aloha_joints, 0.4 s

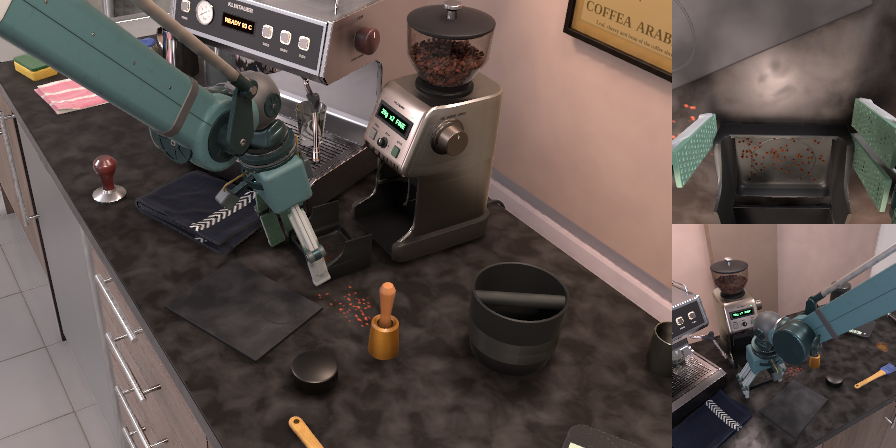R joints -31 35 134 -7 77 28, 822 440 25, 26 2 -97, -8 100 0, 123. Torso joints 176. Camera 419 -577 830, 34 75 -56, 92 -40 2
[-0.546, 0.615, 2.342, -0.121, 1.336, 0.481, 0.75, 0.176]

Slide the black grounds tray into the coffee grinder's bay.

[-0.545, 0.616, 2.338, -0.120, 1.335, 0.480, 0.73, 0.176]
